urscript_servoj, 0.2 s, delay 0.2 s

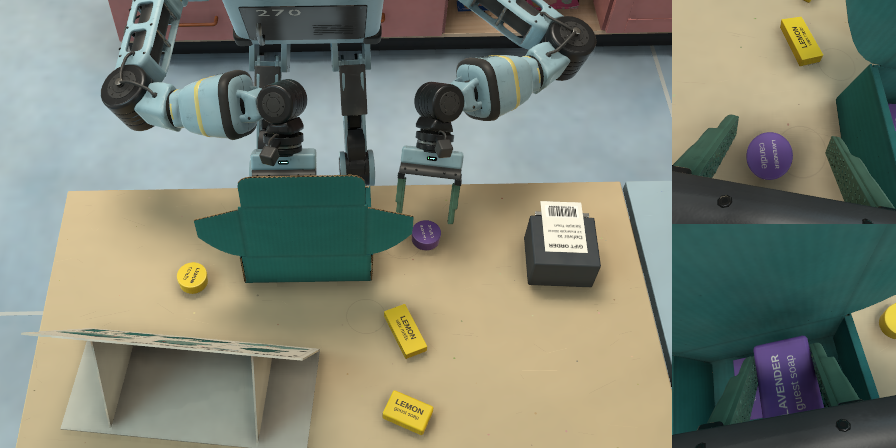R joints 107 14 -70 96 -139 96 70, 615 -25 138, 61 0 -80, 0 -100 0, 49. L joints 94 56 -68 122 -139 71 57, 574 229 86, 69 -12 -71, -17 -99 0, 85. Torso joints 356. Base. Camera 1541 74 1427, -58 -1 -82, 1 100 -1
servoj([1.8663, 0.2495, -1.2225, 1.6712, -2.4194, 1.6804, 1.2170]) # right
rq_move(141) # right
servoj([1.6364, 0.9758, -1.1849, 2.1377, -2.4297, 1.2384, 0.9993]) # left
rq_move(58) # left
set_torso([0.356])
set_base([0.000, 0.000, 0.0000])

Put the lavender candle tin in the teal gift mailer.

servoj([1.8661, 0.2498, -1.2216, 1.6721, -2.4190, 1.6812, 1.2165]) # right
rq_move(161) # right
servoj([1.6161, 0.9982, -1.1851, 2.1469, -2.4434, 1.2154, 1.0047]) # left
